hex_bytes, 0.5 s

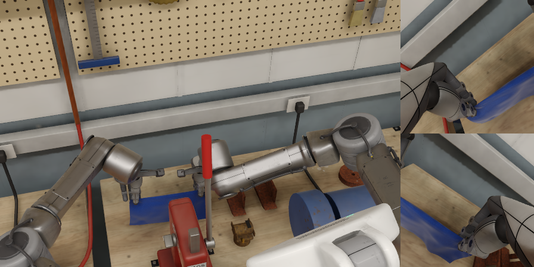R 0 1059 939, 0 100 -10, -20 9 98, 0, tips 17 40 135, 25 53 135, 6 54 136, -11 51 131. L -184 1057 909, 1 99 -12, 18 -12 -98, 0, tips 17 -41 136, 25 -55 136, 7 -54 136, -11 -51 132. Camera 1185, 0 67 74, 100 0 0

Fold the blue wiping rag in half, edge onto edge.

7F48D18E87FE8177FEFFF8008008008008008008008008008008008007FF7268F882B7F180BFFF800800800800800800800800800800800800
